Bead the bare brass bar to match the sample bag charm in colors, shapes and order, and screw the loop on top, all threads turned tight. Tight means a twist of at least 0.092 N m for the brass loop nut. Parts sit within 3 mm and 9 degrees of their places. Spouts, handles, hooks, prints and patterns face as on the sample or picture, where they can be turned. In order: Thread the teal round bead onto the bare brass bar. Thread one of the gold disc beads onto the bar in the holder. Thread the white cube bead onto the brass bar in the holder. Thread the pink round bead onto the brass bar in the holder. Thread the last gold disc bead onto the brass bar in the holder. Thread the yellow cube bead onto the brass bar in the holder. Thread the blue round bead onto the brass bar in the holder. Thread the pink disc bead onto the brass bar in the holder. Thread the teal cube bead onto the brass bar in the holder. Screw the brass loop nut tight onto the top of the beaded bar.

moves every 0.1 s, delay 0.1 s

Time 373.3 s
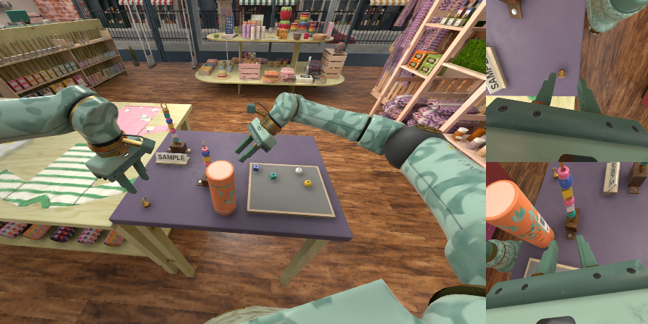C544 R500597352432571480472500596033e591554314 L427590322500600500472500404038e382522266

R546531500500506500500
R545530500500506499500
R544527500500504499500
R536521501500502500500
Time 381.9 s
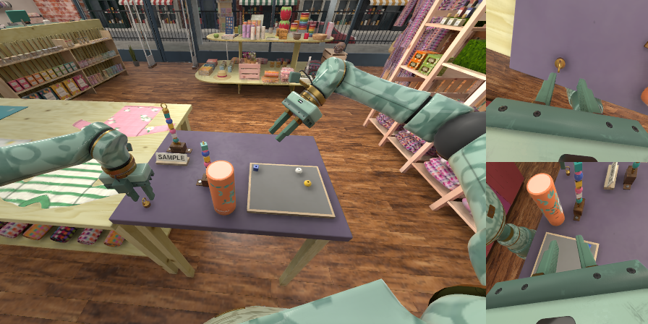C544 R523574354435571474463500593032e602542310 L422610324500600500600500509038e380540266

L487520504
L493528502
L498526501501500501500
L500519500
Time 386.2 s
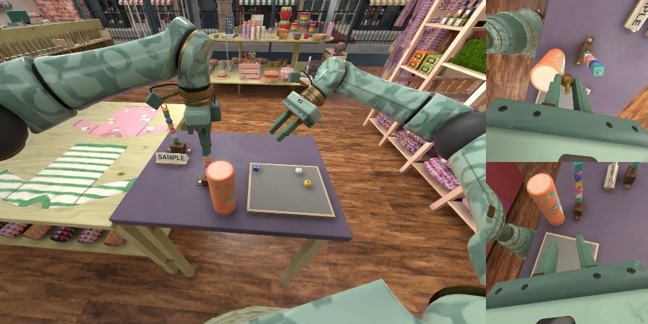C544 R523574354435571474463500593032e602542310 L476569336500600500491500600021e420524291

L495502525
L495502528
L495502525501500500500
L496501519
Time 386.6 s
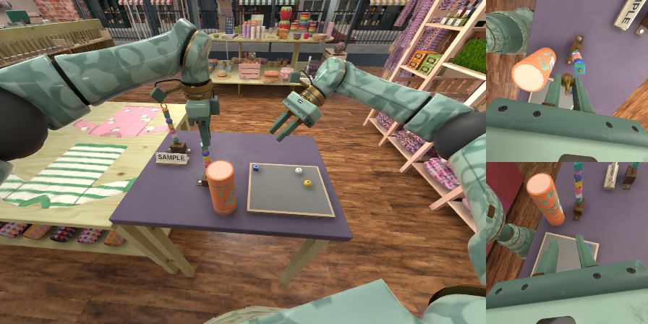C544 R523574354435571474463500593032e602542309 L474570347500600499491501600021e427524292

L497501510
L499500503
hold
hold
L496500499
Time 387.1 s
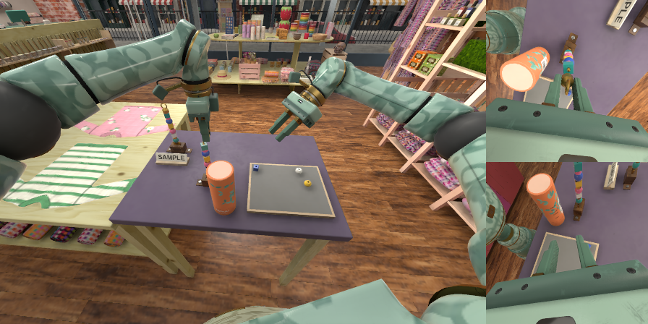C544 R523574354435571474463500593032e602542310 L473570350500600500491500600021e429524293

L492502499
L492503498
L496504498
L499505499
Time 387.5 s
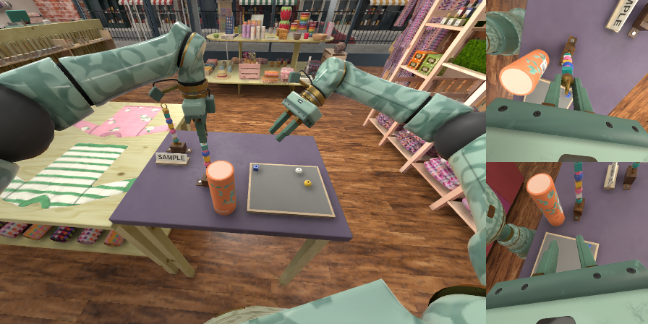C544 R523574354435571474463500593032e602542310 L471572349500600500491500600021e426525292

L500505500
L500505500
L500506499
L500505499
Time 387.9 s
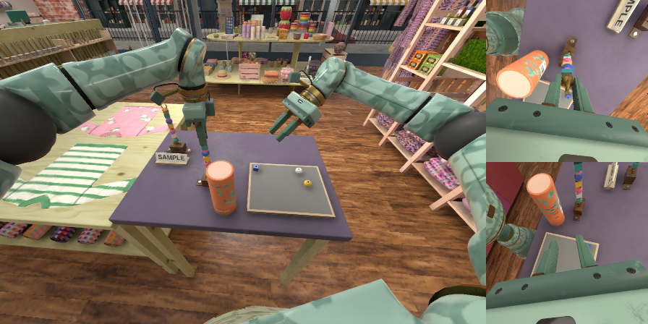C544 R523574354435571474463500593032e602542310 L471574350500600500491500600021e426526293

hold
hold
hold
L500504499499521500500
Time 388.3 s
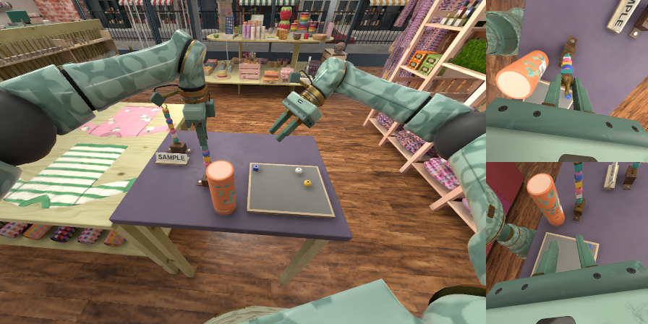C544 R523574354435571474463500593032e602542310 L471574350500600501491499600021e426526293

L500504499500543500500
L501503499500553500500
L500503500500554500500
L500503500500554500500
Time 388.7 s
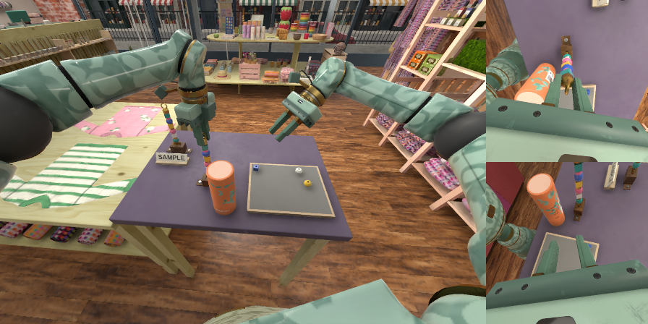C544 R523574354435571474463500593032e602542310 L471574350500600500556500583021e426524292

L500503500500554500500
L501503500500554500500
L501503500500554500500
L501503500500554500500
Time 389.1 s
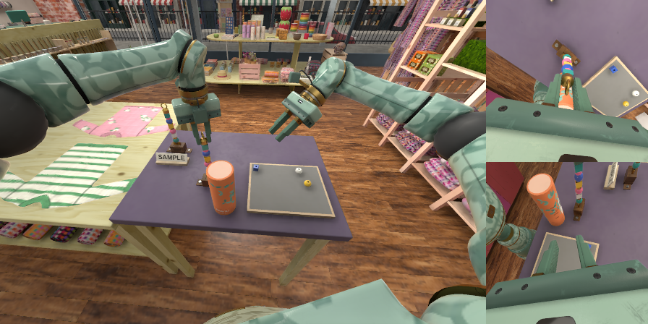C544 R523574354435571474463500593032e602542310 L471574350499600500598500521021e427522292

L500502500500554499500
L500502500500554499500
L500502500500554500500
L501502499500554500500
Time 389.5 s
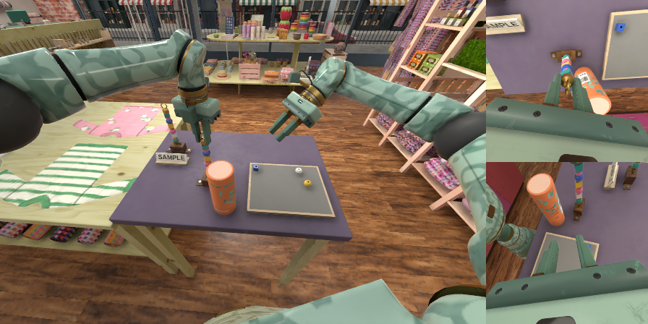C544 R523574354435571474463500593032e602542310 L471574350500600500584500446021e427520292

L501502499500555500500
L501502500500555500500
L500502500500554500500
L500502500500554500500
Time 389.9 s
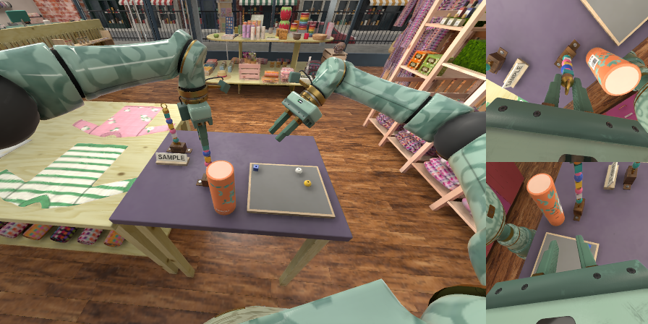C544 R523574354435571474463500593032e602542310 L471574350500600500522500402021e427519291

L500501500500554500500
L501501500500554500500
L501501500500554500500
L501501499500554500500
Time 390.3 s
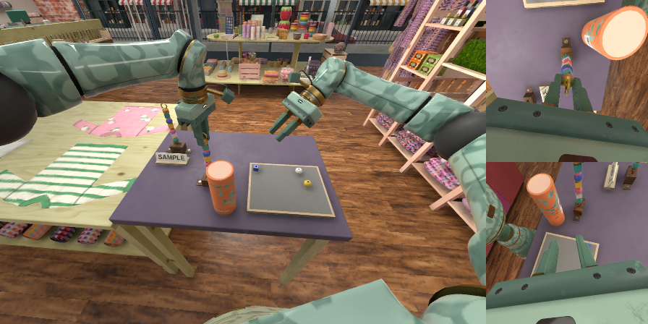C544 R523574354435571474463500593032e602542310 L471574350499600500447500415021e428517291

L500501499500554499500
L500501500500554499500
L500501500500551499518
L501501500500533500500
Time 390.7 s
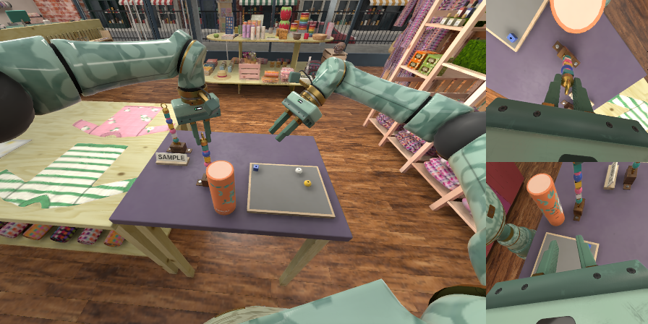C544 R523574354435571474463500593032e602542310 L471574349500600500403500474030e428517291

hold
L500499500500502500500
L500499499501497500500
L500498499501478500500e497504501
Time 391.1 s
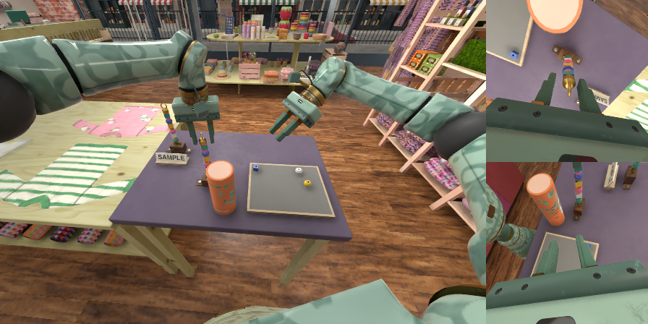C544 R523574354435571474463500593032e602542310 L471574350500600500401500484039e428517291

Re501498499 L500498499500457500500
L500498500500446500500
L500498500500445500500
L500499499500445500500
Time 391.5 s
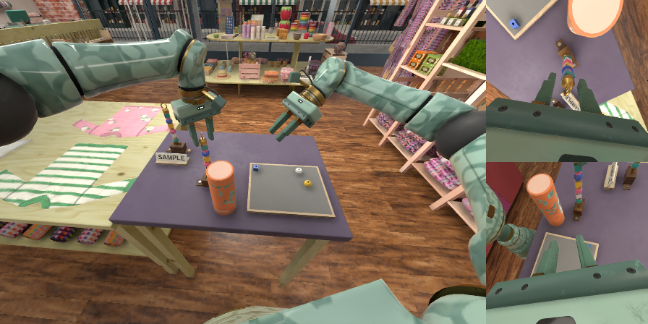C544 R523574354435571474463500593032e602542309 L471574350500600500434500424039e428518291

L500499499500444500500
L500498499500444500500
L500498499500445500500
L500498499500445500500
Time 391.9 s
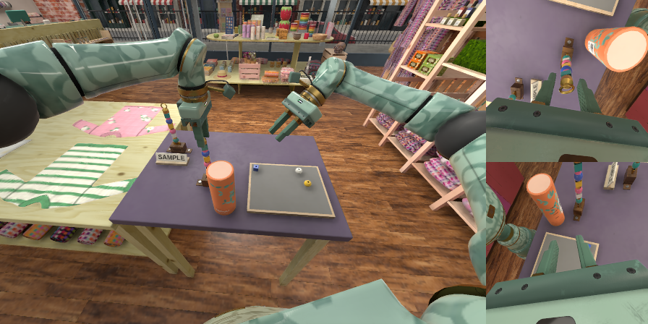C544 R523574354435571474463500593032e602542309 L471573349500600500509500400039e427519291

L500498500500445500500
L500498500500444500500
L500498499500444501500
L500498499500445501500
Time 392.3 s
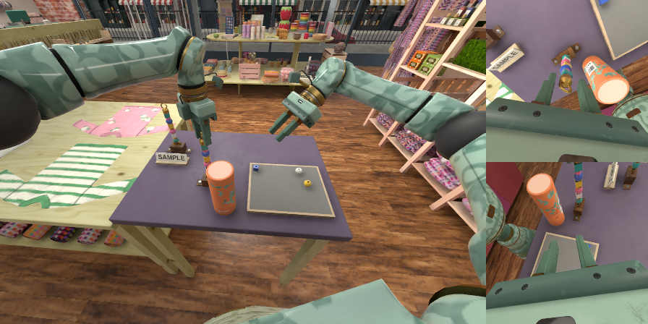C544 R523574354435571474463500593032e602542309 L471573349500600500579500438039e427519291

L500498499500445500500
L500499500500445500500e498505500
L500499500500445500500
L500498499500445501500
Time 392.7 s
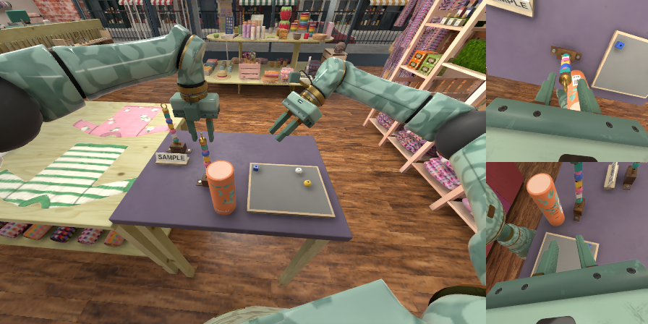C544 R523574354435571474463500593032e602542309 L471572350500600500599500514039e427521292

L500497499500444501500
L500498499500444500500
L500499499500445500500e498507501
L500499500500445500500
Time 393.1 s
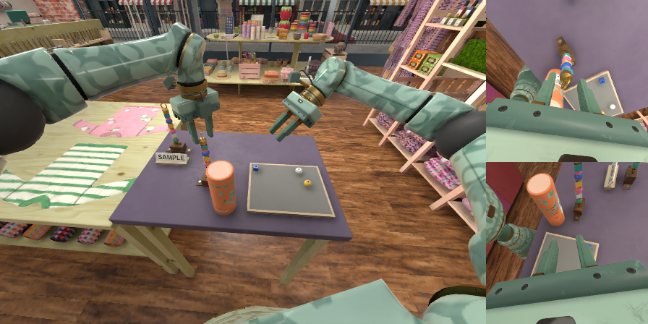C544 R523574354435571474463500593032e602542310 L471571349500600500559500581039e427522292

L500498500500444500500
L500497499500444501500
L500498499500445501500
L500499499500445500500
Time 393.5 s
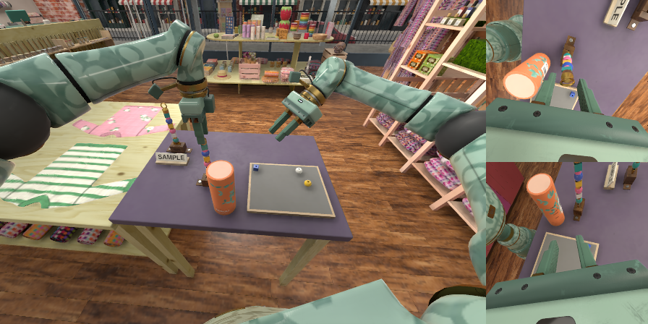C544 R523574354435571474463500593032e602542310 L471570350500600500482500598039e427523292

L500499499500445500500
L500498499500445500500
L500498500500446500500
L500498499500453500500e500508501
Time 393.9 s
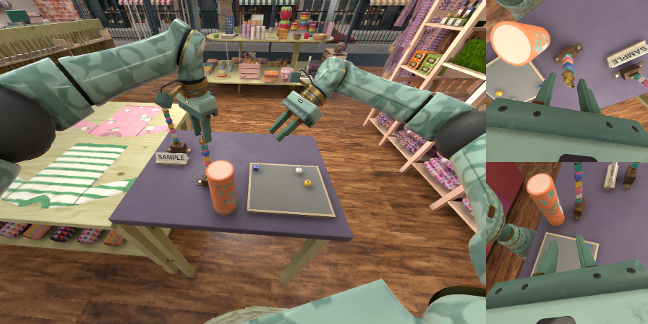C544 R523574354435571474463500593032e602542309 L471570350500600500417500556039e427525293

L500499499500461500500
L500499499500467500500e501512502
L500499500500477500500e501513501
L500500500500490500500
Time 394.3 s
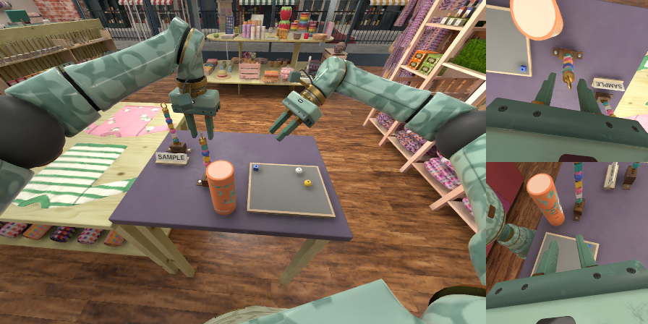C544 R523574354435571474463500593032e602541309 L471569349500600500401500510039e427530293

hold
L500499499
hold
L500499499500500500495
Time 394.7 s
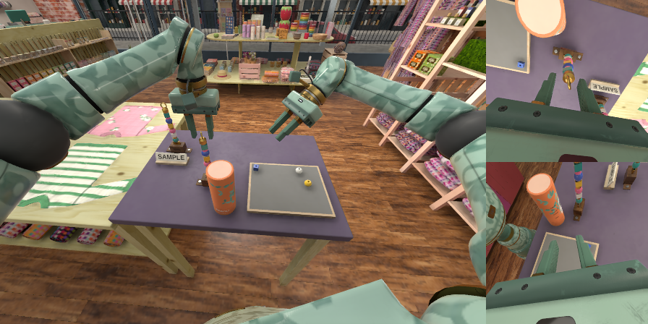C544 R523573354435571474463500593032e602541309 L471569349500600500400500509039e427530293

L499499500500498500500e502504501
L498499500500495500500e501508501
L498499499500495500500e499507500
hold
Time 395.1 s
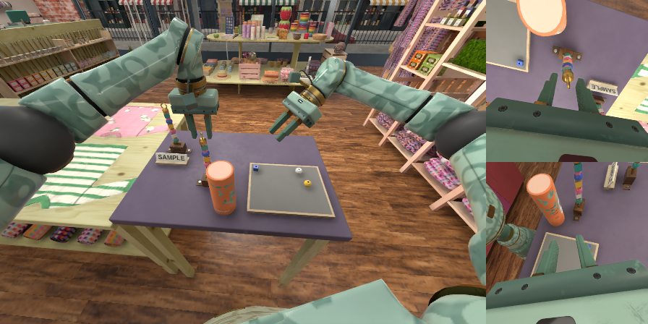C544 R523574354435571474463500593032e602542310 L470569349500600500400500503034e427533294

hold
L501499499500500500466
hold
hold
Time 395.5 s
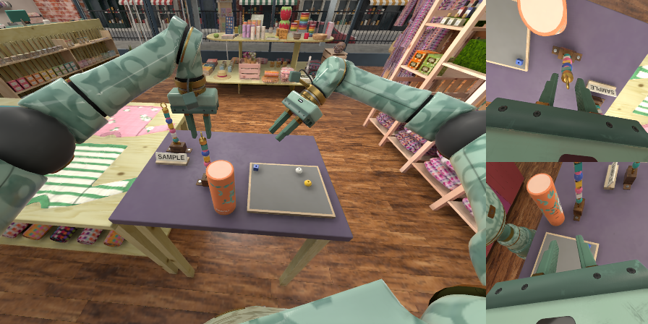C544 R523573354435571474463500593032e602541310 L470569349500600500400500503004e427532294

hold
hold
L500500499500516500500
L500500499500538500500
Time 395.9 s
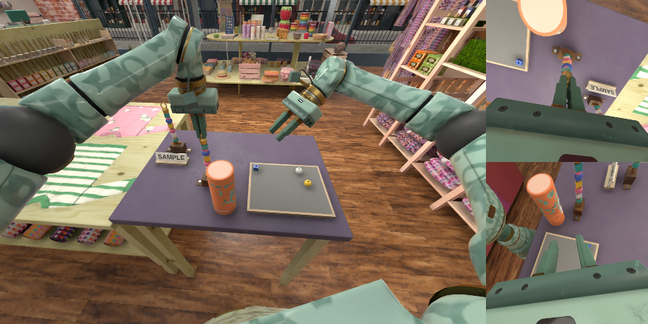C544 R523573354435571474463500593032e602541309 L470569349500600500401500511004e427532294

L500500500500552500500
L500500500500555500500
L500500500500555499500
L500500499500555499500
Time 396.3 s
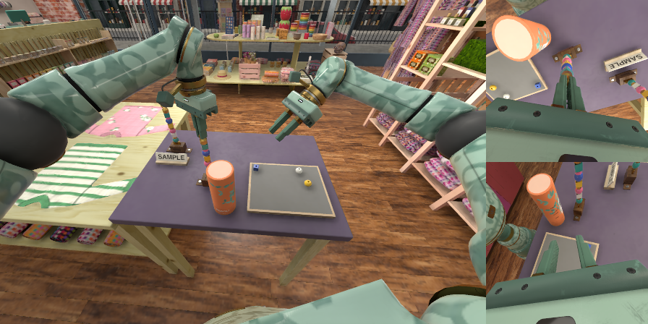C544 R523573354435571474463500593032e602541310 L470569349500600500437500578004e427528293

L500500499500555500500
L501500499500555500500
L501500500500555499500
L500500500500556499500
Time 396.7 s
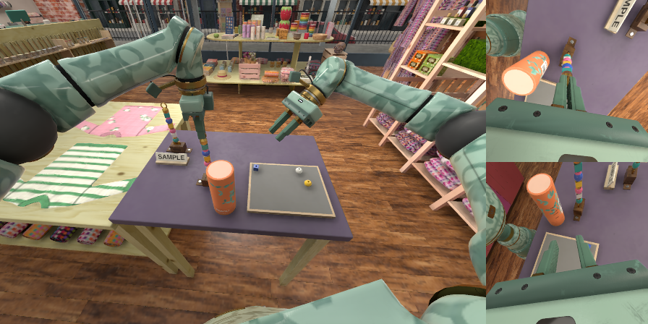C544 R523573354435571474463500593032e602541310 L470569349499600500512500599004e426525292

L500500499500556499500
L501500499500555499500e500498501
L501500499499555499500
L501500499499556499500
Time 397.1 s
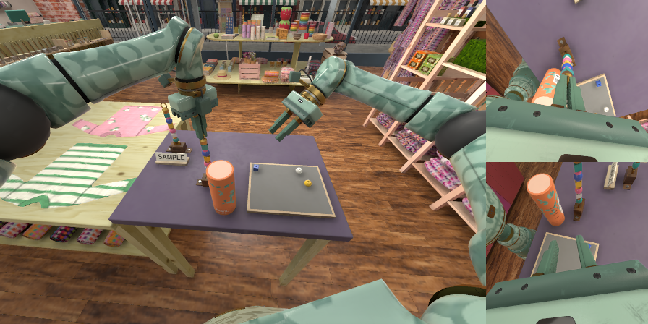C544 R523574354435571474463500593032e602542309 L470569350499600500580500560004e427523292

L500500499499555499500
L500500499499555499500
L500500499499555499500
L500500499500555500500
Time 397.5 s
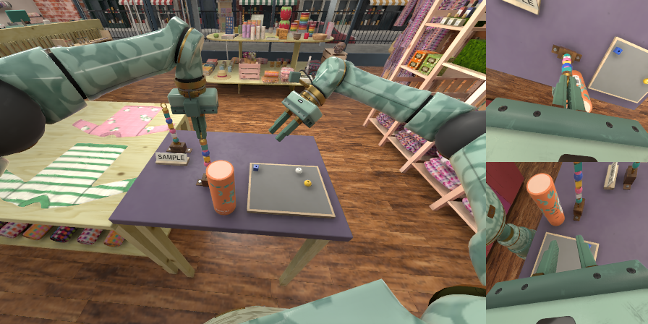C544 R523574354435571474463500593032e602542309 L470569350500600500599500483004e427521292

L500500499500556500500
L500500499500556500500
L500500499500555500500
L500500499500555500500
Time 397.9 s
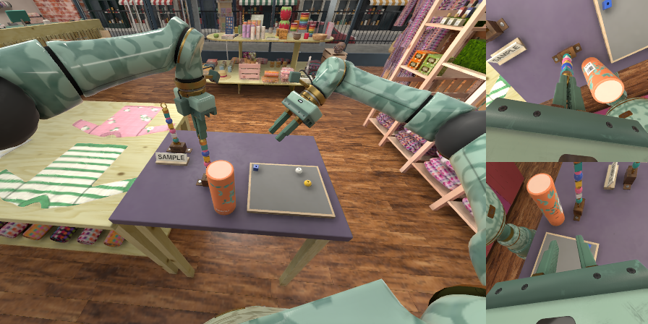C544 R523574354435571474463500593032e602542309 L470569349500600500556500417004e427519291

L500500500500555500500
L500500500500555500500
L500500500500556500500
L500500499500556500500
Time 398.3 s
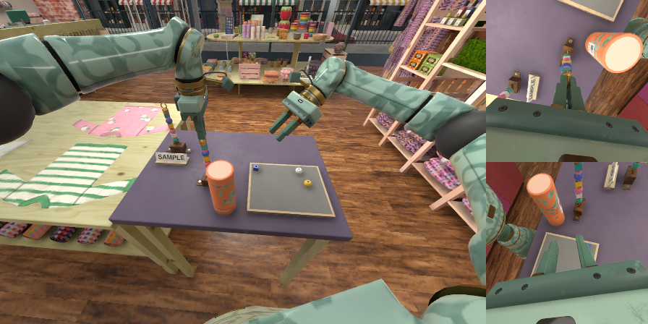C544 R523574354435571474463500593032e602542310 L470569349500600500479500402004e427517291

L500500500500555500500
L500500500500555500500e499501499
L500500500500556499500
L500500499500555499534
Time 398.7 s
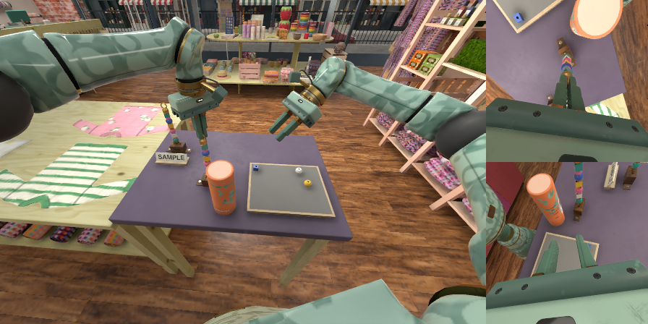C544 R523574354435571474463500593032e602542310 L470569349500600500415500448004e428517291

L500500499500539500500
L500500499500518500500
hold
L500499500500499500500
